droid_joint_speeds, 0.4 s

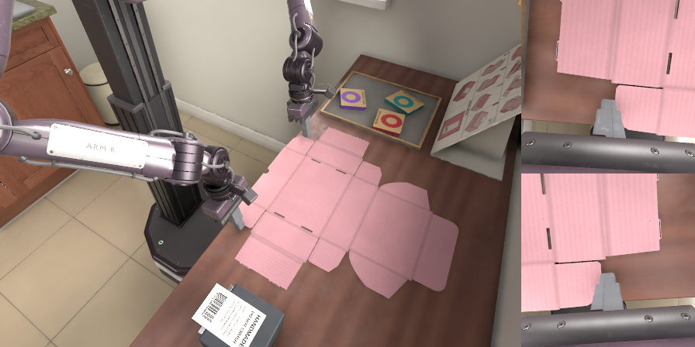R joints 18 46 -67 94 -28 -46 96, 375 -190 17, 26 2 -97, 0 -100 -2, 0. L joints 20 47 -69 93 -28 -44 97, 375 193 16, 25 -2 -97, 1 -100 3, 0. Torso joints 925. Base. Camera 628 -494 679, -34 54 -77, 85 52 -1

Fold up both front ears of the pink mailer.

[0.03, 0.07, 0.03, 0.20, -0.17, -0.10, 0.18, 1.00, 0.00, 0.06, 0.08, 0.19, -0.16, -0.10, 0.11, 1.00, -0.001, 0.000, 0.000, 0.000]
